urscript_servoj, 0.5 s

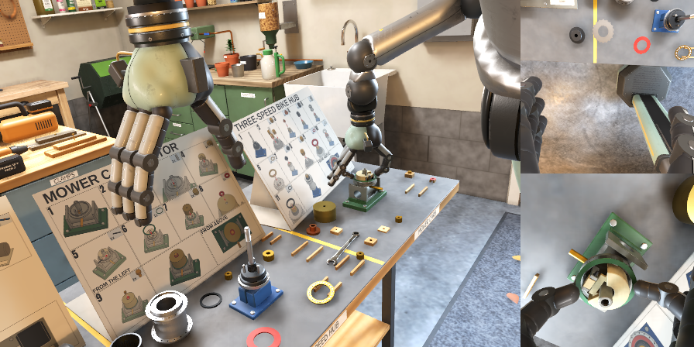R joints 104 39 -122 96 -67 8 104, 546 -258 73, -1 -2 -100, 74 67 -2, 51, tips 0 -36 132, 23 91 139, 0 33 133, -23 87 141. L joints 2 137 11 121 -71 45 -138, 386 398 360, -1 0 -100, 0 -100 0, 126, tips 0 76 145, 23 -74 147, 0 -74 147, -23 -74 147. Torso joints 800. Base. Camera 23 641 535, 66 -65 -39, -73 -68 -11
servoj([1.8235, 0.6792, -2.1248, 1.6829, -1.1763, 0.1446, 1.8165]) # right
rq_move(151) # right
set_thumb([0.000, -0.036, 0.132]) # right
set_index([0.023, 0.091, 0.139]) # right
set_middle([0.000, 0.033, 0.133]) # right
set_ring([-0.023, 0.087, 0.141]) # right
servoj([0.0336, 2.3865, 0.1870, 2.1077, -1.2421, 0.7853, -2.4063]) # left
rq_move(0) # left
set_thumb([0.000, 0.076, 0.145]) # left
set_index([0.023, -0.074, 0.147]) # left
set_middle([0.000, -0.074, 0.147]) # left
set_ring([-0.023, -0.074, 0.147]) # left
set_torso([0.800])
set_base([0.000, 0.000, 0.0000])

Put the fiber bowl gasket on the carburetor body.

servoj([1.8229, 0.6718, -2.1536, 1.6810, -1.1460, 0.1429, 1.8213]) # right
rq_move(182) # right
set_thumb([0.000, -0.032, 0.130]) # right
set_middle([0.000, 0.027, 0.131]) # right
set_ring([-0.023, 0.091, 0.138]) # right
set_base([0.000, 0.000, -0.0001])
